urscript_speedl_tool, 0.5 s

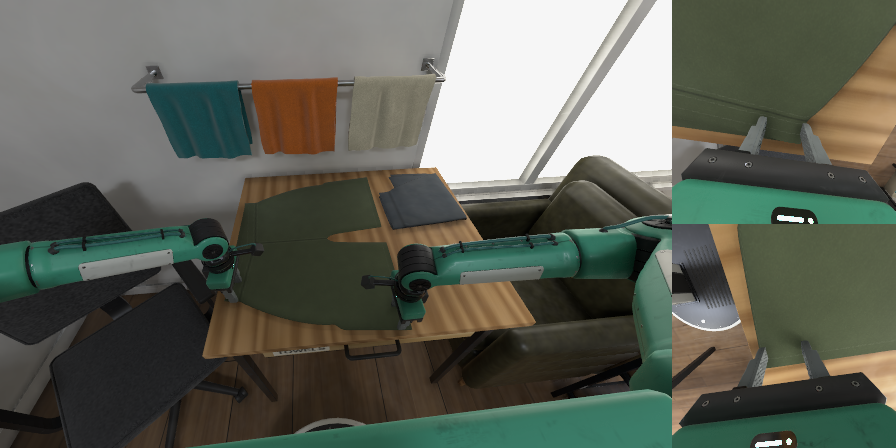R 160 635 296, 0 100 1, -10 -1 99, 50. L -275 634 368, 0 100 1, 8 1 -100, 50. Base. Head -6 46. Camera 1449, 0 72 70, 100 0 0

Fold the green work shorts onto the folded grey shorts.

speedl(in_tool([0.000, 0.000, 0.003, 0.01, 0.00, 0.00]), a=5) # right
rq_move(150) # right
speedl(in_tool([-0.001, 0.000, 0.001, 0.01, 0.00, 0.00]), a=5) # left
rq_move(152) # left
set_base([0.000, 0.000, 0.000])
set_head([0.00, 0.00])
